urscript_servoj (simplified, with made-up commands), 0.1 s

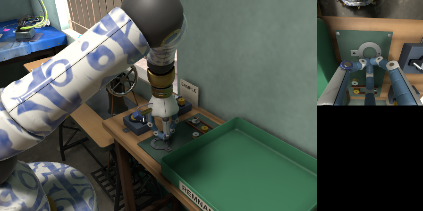R joints 24 57 52 102 -58 52 -3, 522 100 26, 0 0 -100, 54 84 0, 1, tips 0 -9 145, 8 4 145, -8 4 145. Torso joints 519. Base. Camera 47 -451 588, 54 65 -53, 75 -66 -5
servoj([0.4266, 0.9936, 0.9004, 1.7811, -1.0044, 0.8992, -0.0516])
rq_move(252)
set_thumb([0.000, -0.009, 0.145])
set_index([0.008, 0.004, 0.145])
set_middle([-0.008, 0.004, 0.145])
set_torso([0.519])
set_base([0.000, 0.000, 0.0000])

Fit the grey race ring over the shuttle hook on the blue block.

servoj([0.4260, 0.9951, 0.8991, 1.7807, -1.0053, 0.8986, -0.0513])
rq_move(255)
set_thumb([0.000, -0.001, 0.141])
set_index([-0.003, -0.001, 0.138])
set_middle([0.004, -0.002, 0.138])
set_base([0.000, 0.000, 0.0001])
